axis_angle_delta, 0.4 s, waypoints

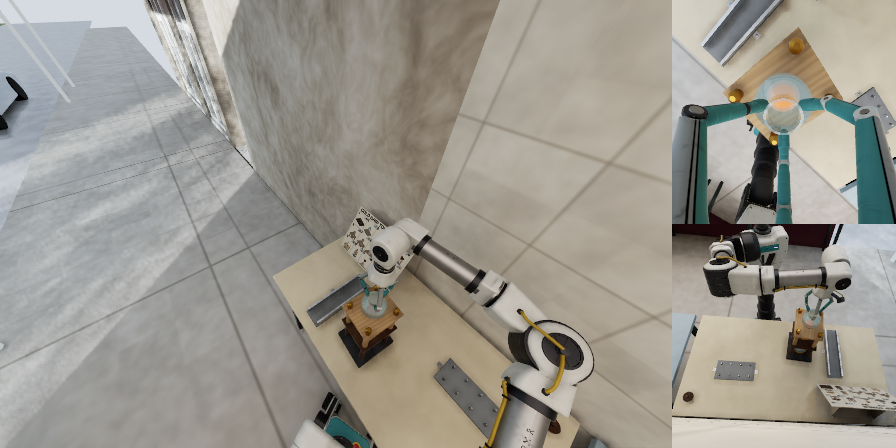R 439 100 412, 0 -1 -100, -9 -100 1, 42, tips 0 -29 198, 24 13 199, -23 13 198. Base. Camera 60 36 1149, 60 35 -71, 50 -87 0

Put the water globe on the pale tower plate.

position: 0.0 0.0 0.7; rotation: 0.58 0.49 0.65 0.7; gripper: 5.3; thumb: 0.0 -0.6 0.0; index: 0.6 0.4 0.0; middle: -0.6 0.4 0.0
base: 0.0 0.0 0.0
